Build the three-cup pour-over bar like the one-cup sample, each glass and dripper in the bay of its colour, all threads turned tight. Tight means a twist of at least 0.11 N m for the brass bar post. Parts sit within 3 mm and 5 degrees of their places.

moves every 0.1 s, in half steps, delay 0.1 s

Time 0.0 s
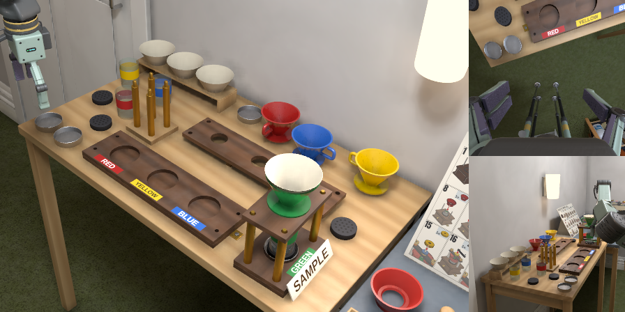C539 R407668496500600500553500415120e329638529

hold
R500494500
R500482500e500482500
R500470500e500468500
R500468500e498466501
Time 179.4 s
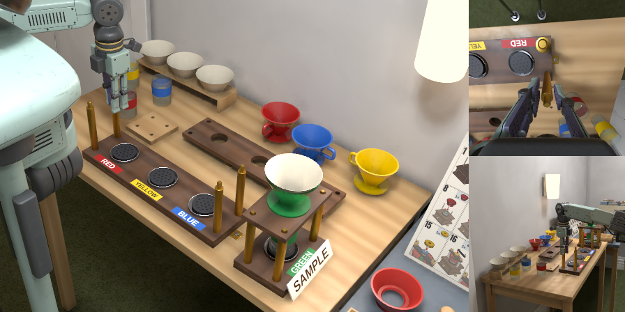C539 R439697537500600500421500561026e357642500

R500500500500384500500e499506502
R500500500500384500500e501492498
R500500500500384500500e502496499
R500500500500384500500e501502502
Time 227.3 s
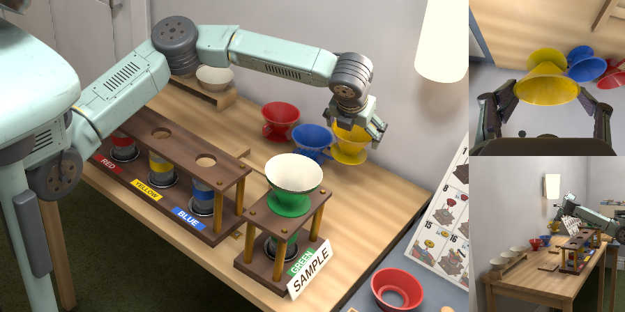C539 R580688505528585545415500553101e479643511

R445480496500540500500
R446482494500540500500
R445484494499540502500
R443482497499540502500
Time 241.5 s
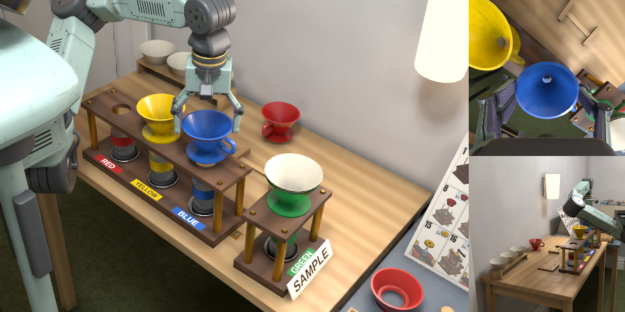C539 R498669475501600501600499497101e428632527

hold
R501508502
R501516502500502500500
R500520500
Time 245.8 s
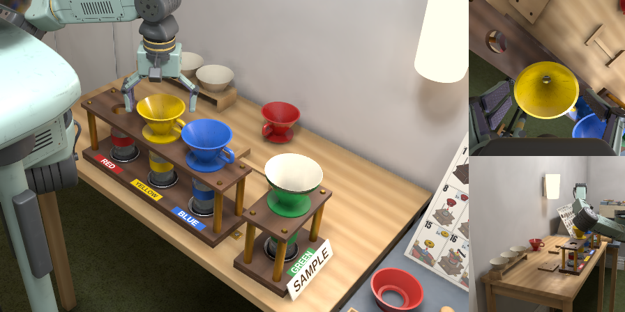C539 R472674497500600500600500498120e392643526

hold
hold
hold
hold
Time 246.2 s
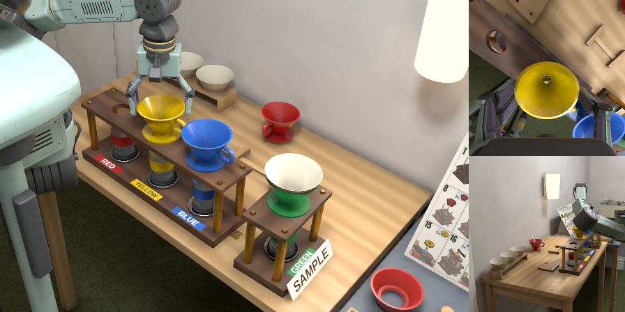C539 R472674497500600500600500498101e392643526

hold
R499500498
R497500497500502500500
hold
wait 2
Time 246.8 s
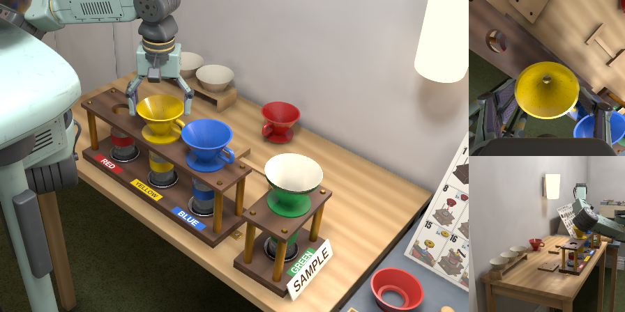C539 R472674497500600500600500497101e392643526

R500500500500500500514
hold
hold
hold
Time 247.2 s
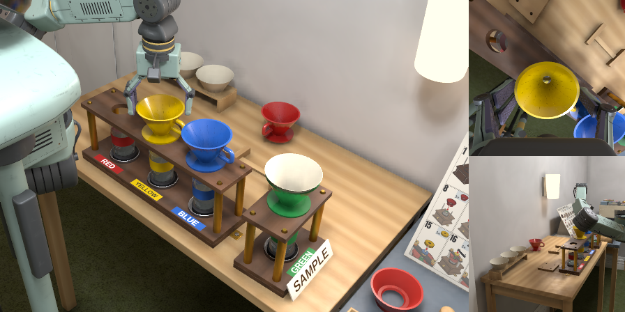C539 R472674497500600500600500497109e392643526

hold
hold
R500498500
R503486503
R508474506
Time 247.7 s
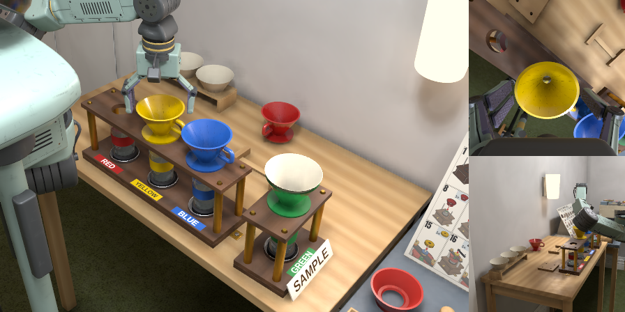C539 R472674497500600500600500497115e392643526

R524464518500502500500
R541462530500504500505
R563474549500506500500
R579490561500508500500e566490513
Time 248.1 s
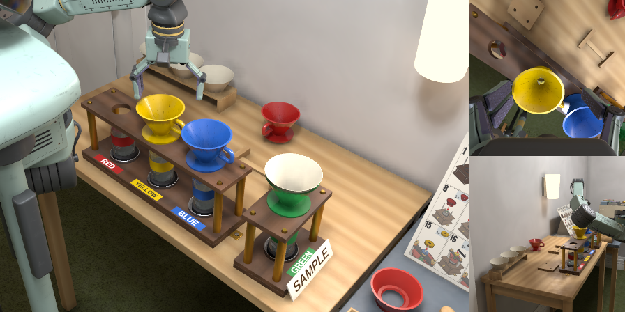C539 R476668500500600500600500496116e397640527

R585506568500508500500
R587516569502508499500
R584532566501506498500
R582546565501506498500
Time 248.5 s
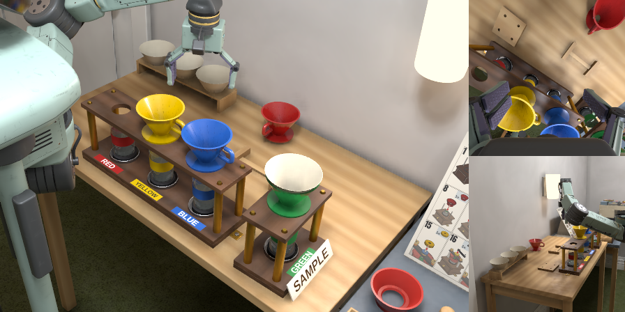C539 R496668515499600499599501490120e411640530

R579556561501506498500
R579558561501508498500
R579560561502508499500
R577558560504506499500
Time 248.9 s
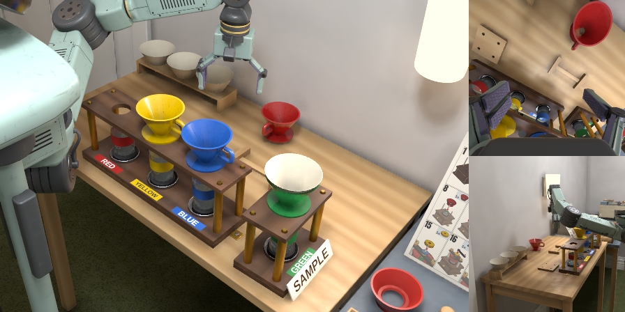C539 R512679528499600499599500485120e425645533

R577560560503506497500
R577560560501508498500
R577560562501508498500
R577558560501506498500
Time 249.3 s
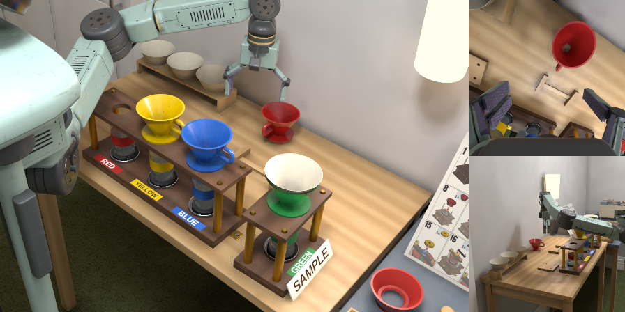C539 R527691540499600499598501480120e439651533

R574556559501506498500
R568552552502506499500
R552540540504504499500
R534526526
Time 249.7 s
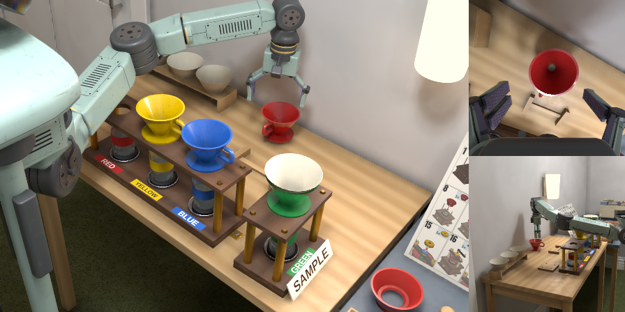C539 R542702551499600499597501476120e454657530

R514512515501502498500
R505504505
hold
hold
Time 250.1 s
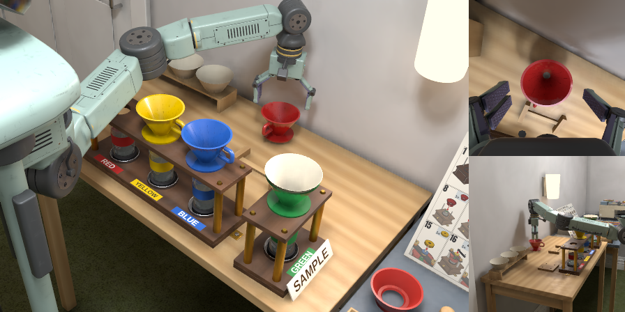C539 R545704554500600499597500475120e460659528

R500508500
R500516500
R500528500
R498534501
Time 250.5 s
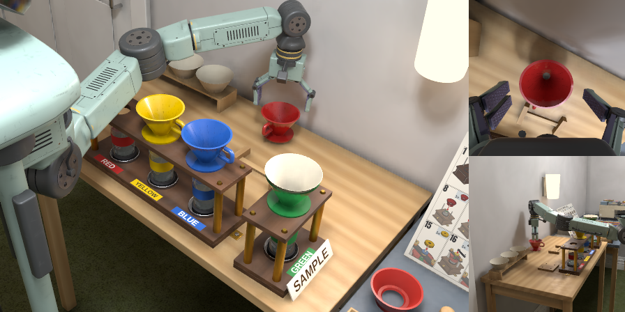C539 R545706553500600500597500475120e459660528

R498532501
R500524500
R502512499
hold
